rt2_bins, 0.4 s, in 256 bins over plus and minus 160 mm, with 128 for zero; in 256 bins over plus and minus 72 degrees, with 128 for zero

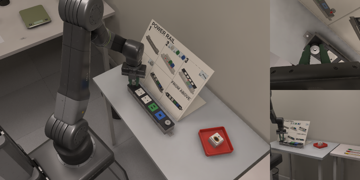R 469 73 62, 0 0 -100, 58 -82 0, 22. Camera -56 -481 1005, 42 44 -80, 72 -69 0

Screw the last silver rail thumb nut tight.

0 128 128 128 128 128 120 171
